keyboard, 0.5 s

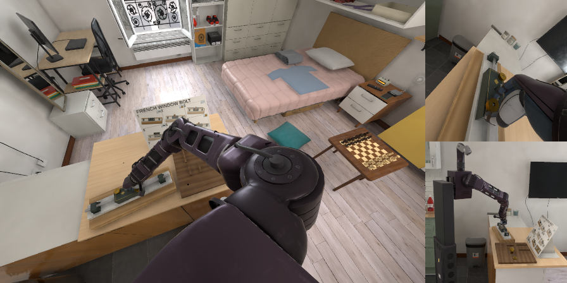R -371 701 208, 0 100 0, -100 0 -5, 17, tips 12 18 104, 13 60 105, 5 36 62, -8 34 55, -18 33 49. Base. Head -48 55. Camera 810, 0 82 57, 100 0 0

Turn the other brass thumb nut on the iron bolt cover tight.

> s1 x7 thumb 1 4 0 index 0 -6 0 little 0 -1 1
